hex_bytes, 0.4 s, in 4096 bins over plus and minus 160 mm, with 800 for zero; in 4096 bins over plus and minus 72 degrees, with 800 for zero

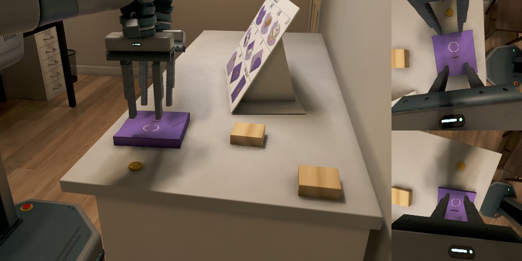R -113 325 764, 0 100 0, -99 0 14, 46. L -101 343 877, -4 95 -30, -99 0 13, 50. Base. Camera 1224, -1 44 90, 100 2 0

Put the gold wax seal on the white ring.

B717F58C88037FD83D92955C8F34F28037D57FE9CA800800800
